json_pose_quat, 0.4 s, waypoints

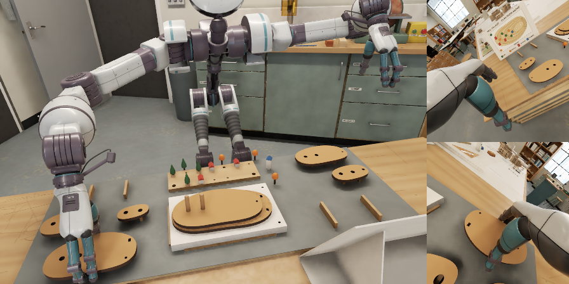R 986 -463 823, 1 0 -100, 100 7 1, 116, tips 21 -10 152, 30 127 154, 6 126 154. L 605 474 1041, 0 0 -100, -100 0 0, 119, tips 21 14 152, 30 -130 154, 6 -130 154. Base. Camera 1500 -213 1393, -85 10 -51, 15 99 -6
{"right": {"position": [0.986, -0.463, 0.823], "rotation": [0.005, 0.682, 0.731, 0.002], "gripper": 0.116, "thumb": [0.021, -0.010, 0.152], "index": [0.030, 0.127, 0.154], "middle": [0.006, 0.126, 0.154]}, "left": {"position": [0.605, 0.474, 1.041], "rotation": [0.002, -0.707, 0.708, 0.001], "gripper": 0.119, "thumb": [0.021, 0.014, 0.152], "index": [0.030, -0.130, 0.154], "middle": [0.006, -0.130, 0.154]}, "base": [0.000, 0.000, 0.000]}

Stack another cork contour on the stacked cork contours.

{"right": {"gripper": 0.099, "thumb": [0.021, 0.001, 0.156], "index": [0.030, 0.121, 0.156], "middle": [0.006, 0.123, 0.154]}}
